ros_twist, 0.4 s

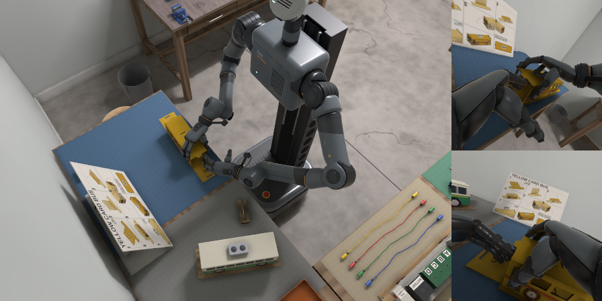R 487 -29 63, 30 36 -89, 95 -1 32, 87, tips 19 -8 123, 28 97 124, 6 94 125, -14 43 57. L 414 28 58, -30 -86 -42, -94 33 -1, 96, tips 17 13 122, 29 -106 123, 6 -107 125, -18 -107 122. Base. Camera 815 711 1430, -28 -43 -86, -82 57 -2

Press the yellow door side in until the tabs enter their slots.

right_twist: {linear: {x: -0.001, y: -0.007, z: 0.021}, angular: {x: 0.07, y: 0.00, z: 0.00}}
right_gripper: {position: 0.072}
right_thumb: {thumb_x: -0.002, thumb_y: -0.004, thumb_z: 0.000}
right_index: {index_x: 0.000, index_y: 0.000, index_z: 0.000}
right_middle: {middle_x: 0.000, middle_y: 0.004, middle_z: 0.000}
right_ring: {ring_x: 0.000, ring_y: 0.000, ring_z: 0.000}
left_twist: {linear: {x: 0.046, y: 0.075, z: 0.066}, angular: {x: 0.29, y: -0.47, z: 0.33}}
left_gripper: {position: 0.096}
left_thumb: {thumb_x: 0.000, thumb_y: 0.000, thumb_z: 0.000}
left_index: {index_x: 0.000, index_y: 0.000, index_z: 0.000}
left_middle: {middle_x: 0.000, middle_y: 0.000, middle_z: 0.000}
left_ring: {ring_x: 0.000, ring_y: 0.000, ring_z: 0.000}
cmd_vel: {linear: {x: 0.000, y: 0.000}, angular: {z: 0.000}}
